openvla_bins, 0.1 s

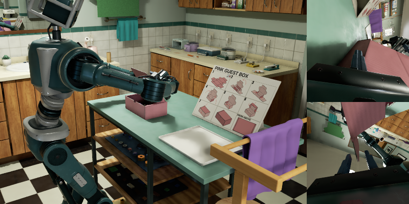R -25 -131 1684, -53 -28 80, -70 67 -23, 41. L -3 -35 1910, 48 58 -66, -25 -63 -74, 0. Base. Camera 641, 0 -95 -32

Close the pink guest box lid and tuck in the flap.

127 128 128 127 128 128 2 128 128 128 128 128 128 0 128 128 128
